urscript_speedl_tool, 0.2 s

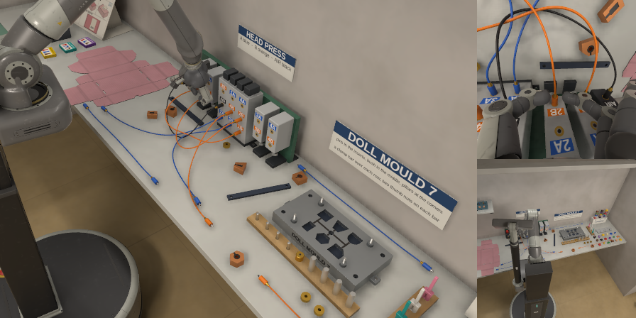R -91 991 1479, 9 95 29, -63 -17 76, 19, tips 0 -23 158, 30 125 157, 0 20 160, -30 125 157. Base. Camera 1107, 4 66 75, 100 -6 0

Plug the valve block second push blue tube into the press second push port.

speedl(in_tool([0.081, 0.012, -0.075, -0.01, 0.00, -0.04]), a=5)
rq_move(223)
set_thumb([0.000, 0.000, 0.000])
set_index([0.000, 0.000, 0.000])
set_middle([0.000, 0.000, 0.000])
set_ring([0.000, 0.000, 0.000])
set_base([0.000, 0.000, 0.00])
